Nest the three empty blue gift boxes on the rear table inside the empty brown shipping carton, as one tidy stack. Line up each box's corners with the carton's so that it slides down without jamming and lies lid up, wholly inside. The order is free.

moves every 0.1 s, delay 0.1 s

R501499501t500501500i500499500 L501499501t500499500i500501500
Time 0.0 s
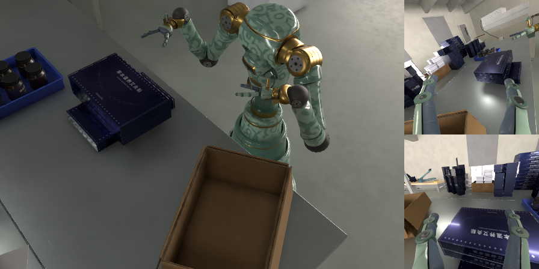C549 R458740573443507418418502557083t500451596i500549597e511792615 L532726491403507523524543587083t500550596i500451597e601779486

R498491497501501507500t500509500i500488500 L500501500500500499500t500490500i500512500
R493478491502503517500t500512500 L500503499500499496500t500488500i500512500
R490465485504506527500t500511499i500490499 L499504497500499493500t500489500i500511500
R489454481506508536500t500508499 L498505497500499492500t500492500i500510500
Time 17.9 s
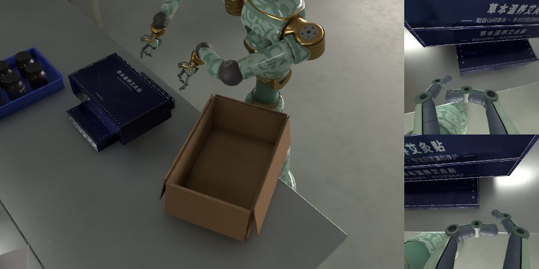C549 R445788606461582458432506573001t500519569i500531597e499713655 L479789569439576478456490589002t500481569i500469597e528735523

hold
hold
R501500499 L501500499
R499505497499498496500 L499506496502506499500
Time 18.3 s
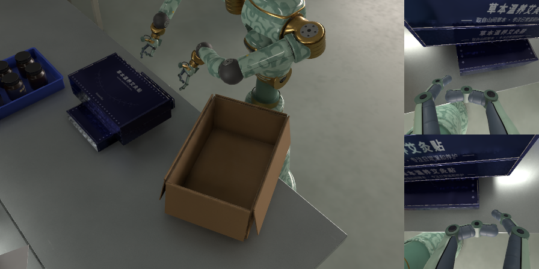C549 R445788606461582458432506573001t500519569i500531597e499712655 L479789569439576478456490589002t500481569i500469597e528735523

R496511495498496491500 L497512492505512497500
R493514492498495489500 L496514491506515496500
R493514491498495490500 L496515491506515496500
R493515492498496492500 L495517491505512497500
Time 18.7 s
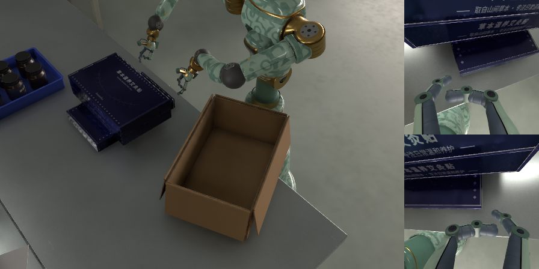C549 R442793604473585455430515570001t500519569i500531597e493714651 L477793567440579492469486594002t500481569i500469597e530735518

R492517491498497494500 L493519491504508498500
R491521489 L490522491
R491521487 L488522491
R499513486 L489513500
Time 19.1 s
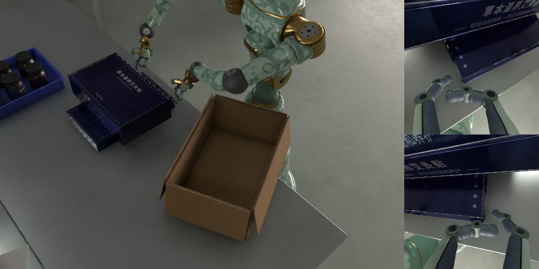C549 R438803599483586452428523566001t500519569i500531597e482720639 L473804563442581504480481596002t500481569i500469597e532740517

R509503487 L490503509
R513498487 L490499513
R514498487 L493499513
R518499490500499499500 L504499509500500500500
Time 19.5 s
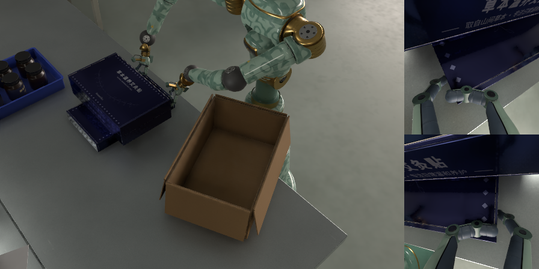C549 R440805594482586452429522566012t500519569i500542595e482719638 L468806566442582504480481596011t500481569i500460596e531741524

R522499494500497499500e506500507 L517499505
R529499496500496500500e508499511 L530499503
R536499497500496500500e508497511 L538498504
R538498496499496499500e509498511 L540498504t500501497
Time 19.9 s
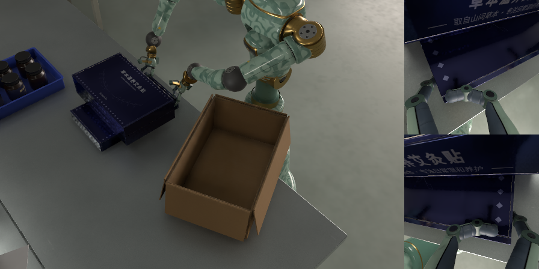C549 R448806593484586452426522564019t500519569i500549593e484719641 L474806567442582503480482596016t500481569i500455595e532741521

R537498496499496499500e509499510 L539499504t500502498
R532498495500496499500 L533499504501501500500t500501498
R525498495500497499500 L526499503
R516499496 L515499502t500499500
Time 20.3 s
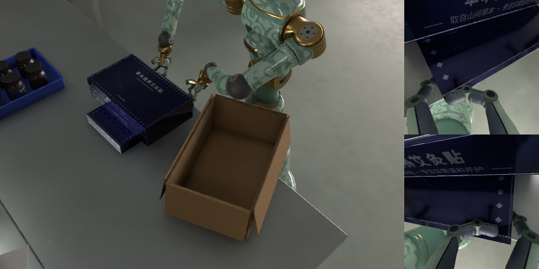C549 R463805592487586451423523559019t500519569i500549593e488717646 L491806569443582504480482596018t500483567i500454594e535744513

R509499497499499500500 Lt500499501
hold
Lt500499502
R502499499 L502498500
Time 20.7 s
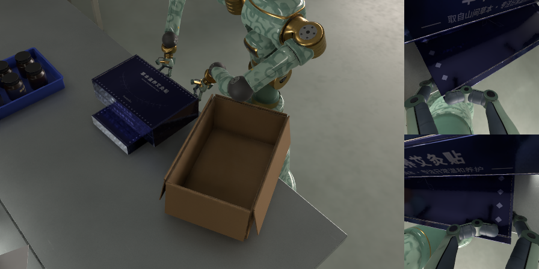C549 R465805592488586450422523558019t500519569i500549593e488717646 L493806569443582504480482596017t500482567i500454594e536744513

R496500505500500500500 L509498494
R489497512 L515496488t500500499
R493479512t500500499 L514480491
R501459509e522483522 L510461497
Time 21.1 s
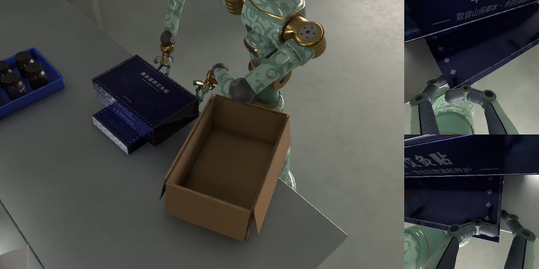C549 R462805594488586450422523559007t500519569i500537596e489717647 L496805566443582504481481596006t500481569i500465597e537744509

R498451503503500499500 L503453492499496499500
R490451498506501498500 L495453483498492497500
R483452494506502498500t500500501 L490455476498491496500
R480454492506501499500 L488457474499491496500t500500501
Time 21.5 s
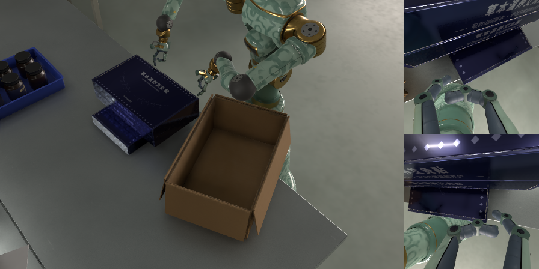C549 R459786596489588454423522560002t500519568i500532597e498710654 L497787562444583500474483595002t500481568i500468597e535734503

R472465489509501498500 L486465470498489496500
R463477486513503496500 L484474465497487495500t500500502
R457486483515503495500 L481482459498486495500t500500501
R454490482516503496500 L479488456498485494500
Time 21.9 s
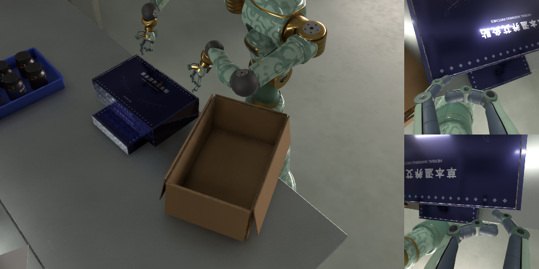C549 R446771592491594467425516565002t500519569i500532597e492711650 L491772548451586489458488590002t500481569i500468597e536723496

R454491482516503496500 L479491455497484494500
R455491483515503496500 L479492456497484494500
R461492486513502497500 L483493462497487495500
R471494489510502497500 L487494470498490496500
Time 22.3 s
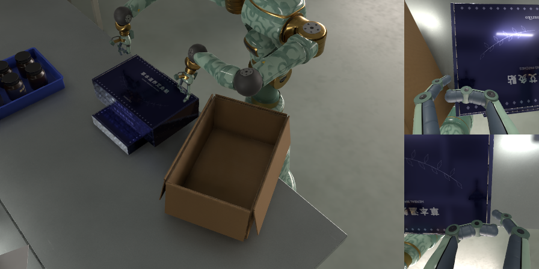C549 R425768584497599490429505570002t500519569i500532597e476715628 L481768529464590475437496578002t500481569i500468597e538718493

R485496494506501498500 L494496483499494498500
R496498499 L499498495
R501498501
hold
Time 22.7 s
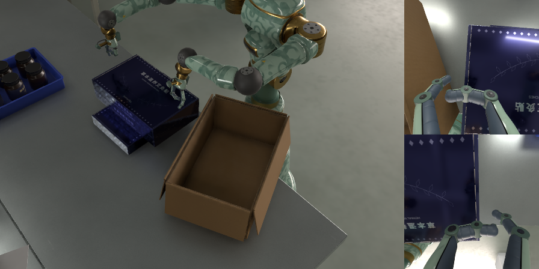C549 R417766581500600500430500571002t500519569i500532597e471715615 L477767520470591471430500571002t500481569i500468597e538717492

hold
hold
Re499502498 L502499500e499501501
L502498500e499502500
R502498500e499506499 Le499503500
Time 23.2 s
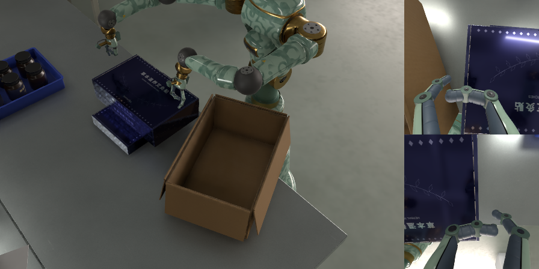C549 R417766581500600500430500571002t500519569i500532597e471715615 L477767520470591470430500571002t500481569i500468597e538717492

Re499508499 Le498505499
Re499510500 Le498507499
R502497500e499511500 Le498508499
Re499512499 Le498509499
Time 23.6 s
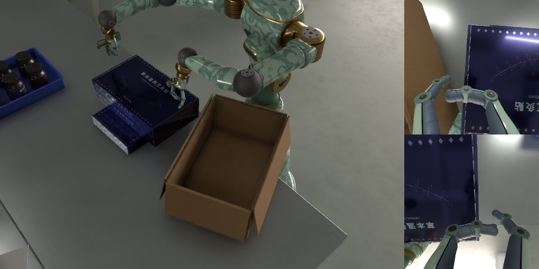C549 R417766581500600500430500571002t500519570i500532597e470719616 L477766520470591471430500571002t500481569i500468597e537719492

R502498500e498513499 Le498510499
Re498513499 Le499510499
Re498513498 Le498510499
R502499500e498512498 Le498510500
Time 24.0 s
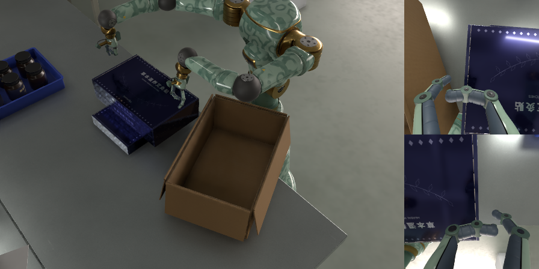C549 R417766581500600500430500571002t500519569i500532597e470724617 L477766520470591471430500571002t500481569i500468597e537723491

Re498511497 Le498509500
Re498509497 Le498507501
L501500500
Re499503497 Le499503501
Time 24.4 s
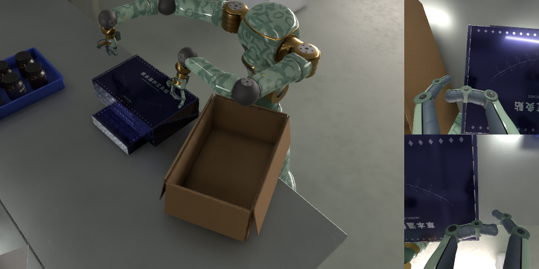C549 R417766581500600500430500571002t500519570i500532597e470729617 L477766520470591470430500571002t500481569i500468597e537726490

hold
R502500500
hold
hold
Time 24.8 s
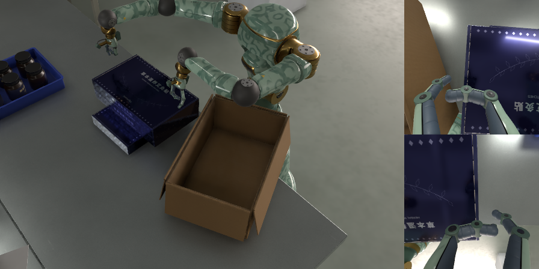C549 R417766581500600500430500571002t500519569i500532597e470729617 L477766520470591470430500571002t500481569i500468597e537727490

R502503500 L502503500
R502519500500501501500 L502518500
R502534499 L501534500
R502537499 L500537501
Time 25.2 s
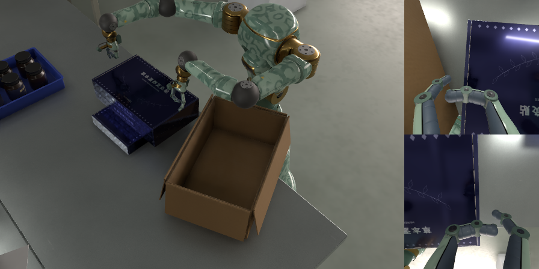C549 R417772581499600500431500572002t500519570i500532597e470731617 L477772520470591470430500571002t500481569i500468597e537729490

R504531498 L499531502
R508517494 L496517506
R512505490 L492505510
R514500488 L490500512
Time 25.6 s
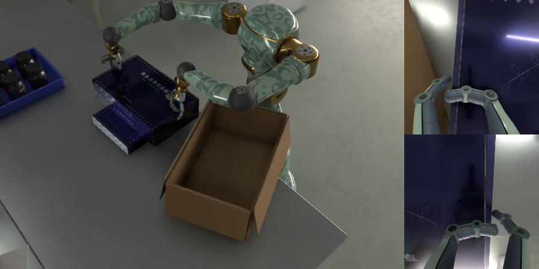C549 R419783579499600500431500572002t500519569i500532597e470735618 L475783522470591470430500571002t500481568i500468597e535736492

R513498488 L490498512t500502500
R509490491 L494491509500501500500
R505482496 L498482504t500503499
R504478498 L500478502
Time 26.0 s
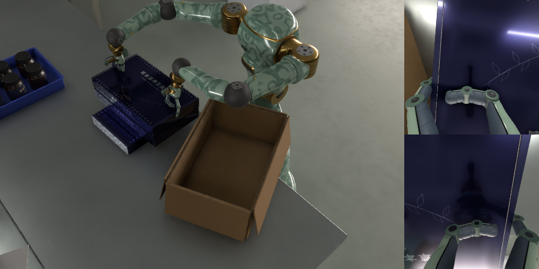C549 R422781576499600500431500572017t500519569i500547594e470735618 L471781526470591470430500572018t500482568i500454594e532736497

R503479498 L501479502t500502499
R503486498t500499499 L501486502t500501497
Rt500497497 L501494501t500501497
Rt500495500 Lt500498502
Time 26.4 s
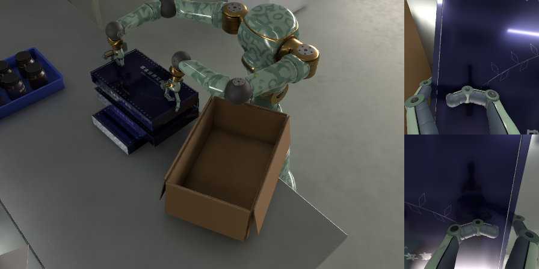C549 R423775576499600500431500572018t500519568i500547594e470733619 L471774526470591470430500572020t500484564i500453594e532732496

Rt500494500
R503495498t500498498 L501496501
R503484498t500500495 L501485502t500499502
R503471498t500503494 L501471501
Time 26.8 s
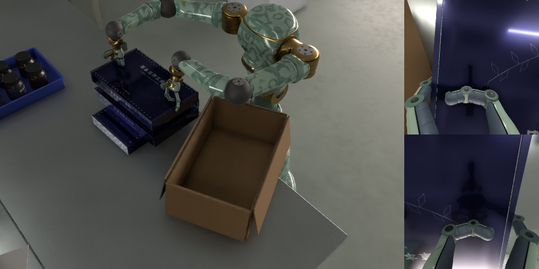C549 R423772576499600500431500572022t500514564i500548594e470732619 L471772526470591470430500572017t500482567i500453594e532730496

R506459496500501500500t500504501 L502458498500501500500
R512453493500502500500t500503505 L505453493500503500500t500502498
R527464487500506500500t500502506 L512464479500507500500t500504501
R541479480500511500500t500501504 L518479465500512500500t500505502
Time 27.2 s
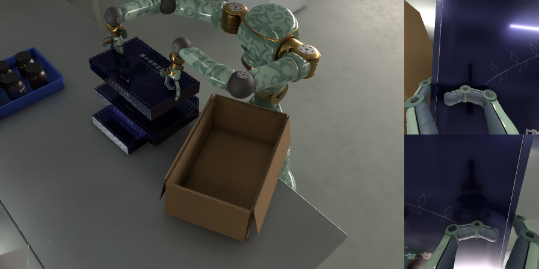C549 R426757574499600499433500574019t500518566i500548594e470728618 L473757523469591471433500574018t500482566i500453594e533723495

R548490476501514500500 L521490459500514500500t500505501
R550496475500514500500 L521496458500514501500t500503500
R550499474500514500500t500500501 L520499460500515500500
R550499474500514500500t500499497 L519499461499515500500t500494500
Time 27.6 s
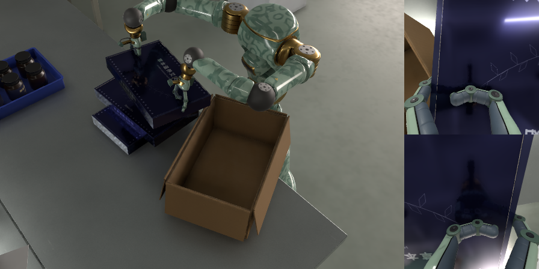C549 R448754563499600500452499588018t500519568i500548594e471727620 L482754503463591479451500587024t500487566i500453594e551723477

R549499473500514500500t500497497 L519498462500514500500t500491499
R549499473500513500500t500495499 L519498464500514500500t500491499
R549499473500513500500t500499499 L518499465500514500500t500497501
R549499472500513500500t500502502e495487473 L517499466500514500500t500501503e514504493
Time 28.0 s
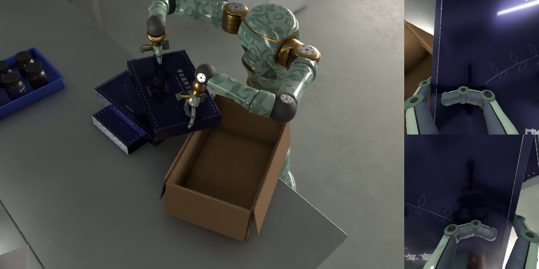C549 R466754554499600500468499595022t500515566i500548594e469727616 L489754488460591486467500595015t500478566i500453594e562725471

R548499471500513500500t500503502 L517498467500514501500t500503501e526507491
R547498471500513500500t500502503 L518498469500514501500t500505502e524504493
R547498471499513500500 L517499470500513500500t500506503
R547499471499513500500 L516499471499513500500t500506503
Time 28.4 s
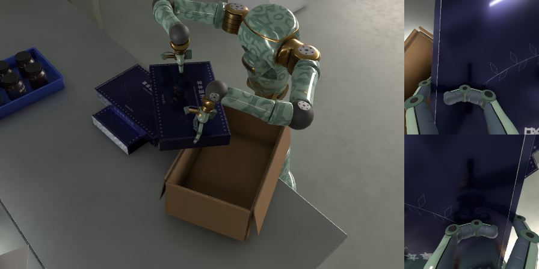C549 R486754542500600501487499599019t500518568i500548594e468722603 L496754473458591495487500599018t500482567i500453594e574727467

R546500470500513500500 L515499472499513500500t500506503
R546499469500513500500 L515499473500513500500t500505501
R545499469500513500500t500499496 L515498474500513501500t500502498
R545499469500512500500t500497497 L516498475500513501500
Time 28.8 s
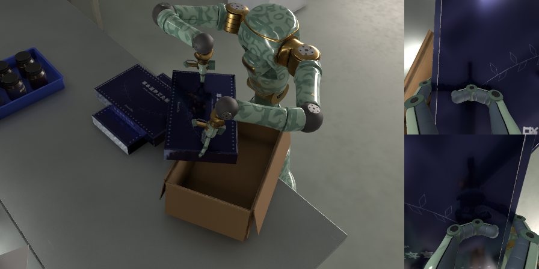C549 R505755529500600500507500600019t500519568i500548594e469719583 L502754460458591503505500600024t500488569i500453594e581729466

R544499468500512500500t500495499 L516499476500513500500t500492497
R544499467499513500500t500499499 L515499477499513500500t500493499
R543499467499513500500t500502501 L515498479499513500500t500495501
R541499469500512500500t500503502 L515498480500512500500t500499502
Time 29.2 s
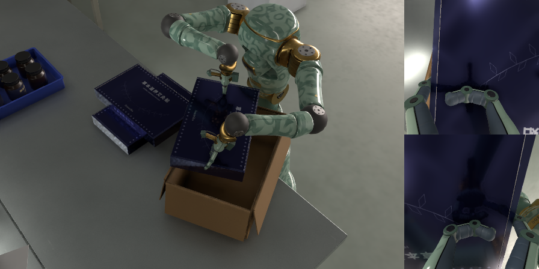C549 R527755514500600500527500596021t500516566i500548594e482715557 L509755447459591511526500596019t500481567i500452594e584730465

R535499473500510500500t500502503 L512498484500510500500
R526499479499508500500 L509498489500508500500
R514499488499505500500t500501502 L506498495499505500500t500500501
Lt500500501
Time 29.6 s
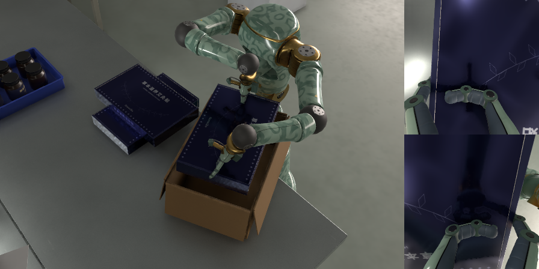C549 R539755505500600500538500593019t500518569i500548594e492714547 L513755441461591516537500593019t500481568i500452594e583730465

R500498499 L501498503500501500500
Lt500501498
Rt500498496 Lt500503500
R499501500t500496498 L501500504t500504501
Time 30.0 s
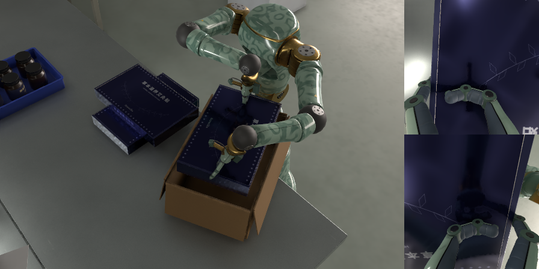C549 R539755505500600500538500592018t500519569i500548594e492714547 L513755441461591516537500593019t500482568i500452594e583730465

R499514501t500494500 L500513505t500501498
R498528502t500499499 L500528506t500500495
R497538502t500502500 L500538505t500498495
R498543501t500504498 L500542504t500498500
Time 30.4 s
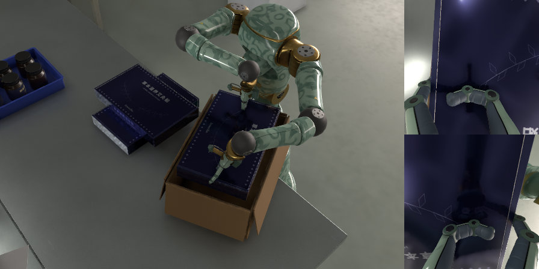C549 R538764506500600500538500592022t500515566i500548594e491717547 L513763441461591516537500593021t500484565i500452594e584733465

R498545500t500503501 L501544504t500499503
R499545500t500502502 L501545503t500499503
R499545499t500501504e504522495 L501545503t500499503
R498545499 L501545503
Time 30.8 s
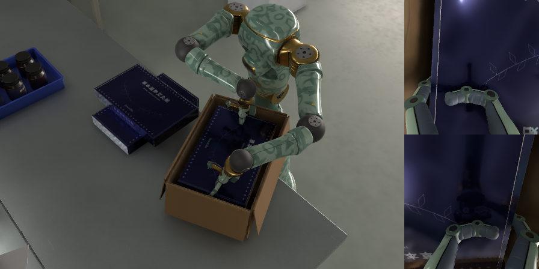C549 R538787506500600501538500592018t500519568i500548594e491730545 L513786441461591516537500593019t500482567i500452594e585743466

R498543500 L501543503t500500502
R499539500 L501539503t500500501
R499531499 L501531504t500500499
R498522499t500498496 L501522503
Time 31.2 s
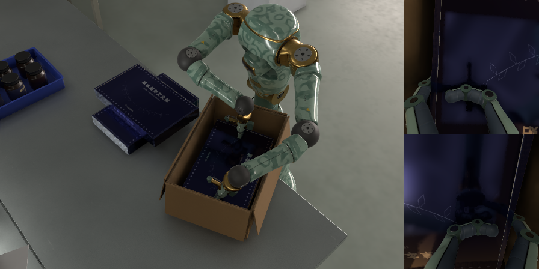C549 R538802506500600501538500592017t500519569i500548594e492738544 L513801441461591516537500593018t500481569i500452594e583749468

R498511499t500496498 L501511503
Rt500496498
Rt500495498 Lt500501498
Rt500496497 Lt500501499
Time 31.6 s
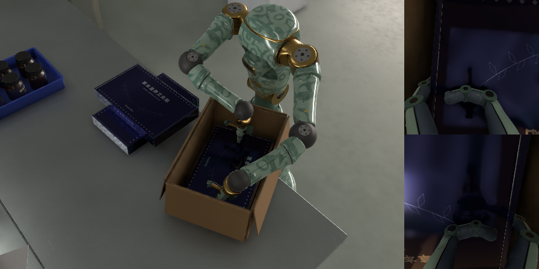C549 R538806506500600501538499592021t500516565i500547594e493741544 L513806441461591516537500593019t500481567i500452594e581752469

R499500500t500497496 L500499502t500500501
R502500507t500503501 L498499496
R504496513t500505504 L495496490
R503477510t500505506 L496481493t500500502
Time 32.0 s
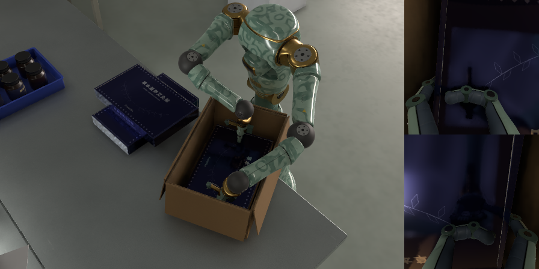C549 R539807508500600501538499592015t500515563i500540595e493741544 L512806439461591516538500593012t500481568i500459596e580752469

R501456504t500503505 L499464499t500500501
R501447501 L501457501t500500499
R501445501 L501456502
R500445501 L501456502e502479495
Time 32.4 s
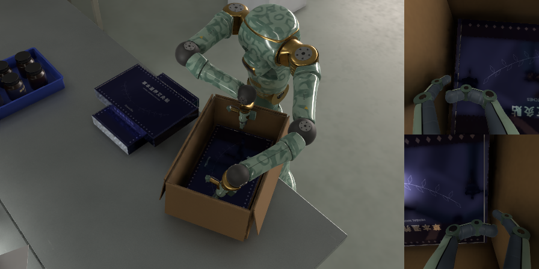C549 R540785509500600500538500592002t500519569i500532597e490729546 L511789438461591516538500593003t500481568i500468597e580745467

R499447503 L501457502
R491453507500497500500 L500457502
R481461513500494500500 L500457503
R468478521500491500500 L497462509500498501500t500500501
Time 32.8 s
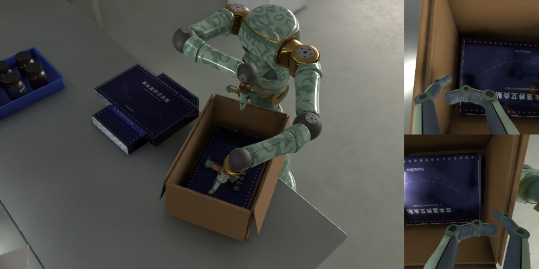C549 R535765512500600500534500594002t500519569i500532597e486718551 L511770438461591516538500593002t500481567i500468597e581736466

R458493526500489500500 L495470515500495501500
R454499528500488500500 L491482524499491501500t500500501
R454501529500487501500 L489492531499488502500t500500501
R455501529500487500500 L488498535500486503500
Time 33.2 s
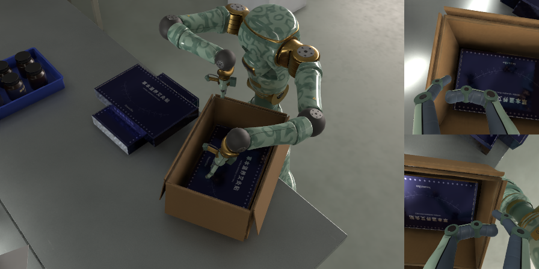C549 R518763522500600500519500598002t500519569i500532597e476719564 L508762445458590511528501596002t500481568i500468597e583733465

R455501528500488500500e483506549 L487500537500485502500
R454503528500488501500e488506548 L486500538500486502500
R454505528500487501500e492508547 L486500537499486503500
R455507528500487500500 L487500537499485502500
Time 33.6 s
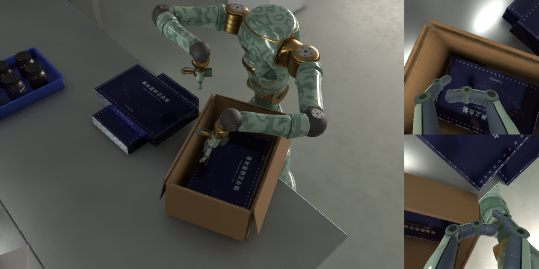C549 R498764534499600500500500600002t500519569i500532597e468722586 L502762461453588501507502600002t500481569i500468597e585733465

R455508528500487500500 L486499537500485502500
R455508528501487500500 L486500536500486503500
R455508527501487500500 L487500536500486503500
R456508527500487500500 L487500536500485502500e472496506
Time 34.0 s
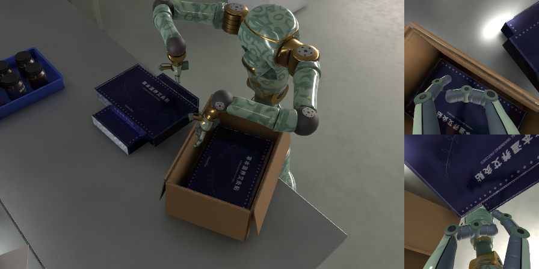C549 R475768547500600501479499598002t500519569i500532597e468727610 L495762478451586489483503598002t500481569i500468597e576733466

R456507527500487501500 L486500536500485502500
R456507528500487501500 L487500536500485503500
R455507527500487500500 L488501535500486503500
R456507527500487500500 L488505533500487502500
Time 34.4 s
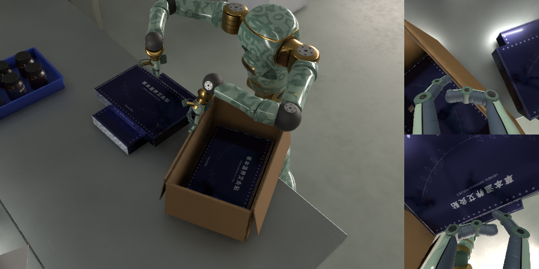C549 R458772558499600500463500593002t500519569i500532597e470729619 L489763492451585479464503593002t500481569i500468597e566732469

R456507527500487500500 L488510532500487502500
R456507526500487501500 L489516532500487502500
R456508526500487501500e499499498 L489521532500487502500
R456507527500487500500 L488523532499487502500
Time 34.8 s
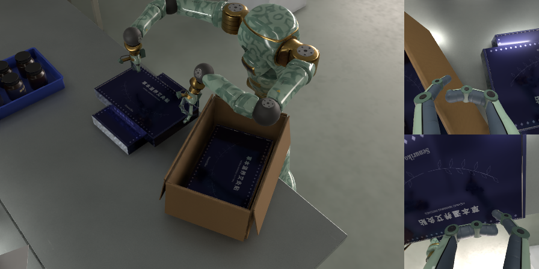C549 R435776571500600500444500583002t500519569i500532597e472731623 L482770508455583468444501583002t500481569i500468597e548736479

R458506526500488500500 L488522531499487502500
R465506522500489500500 L491519527500489502500
R473504516500492501500 L494515521500492502500
R486501508500495501500 L497507511500495501500
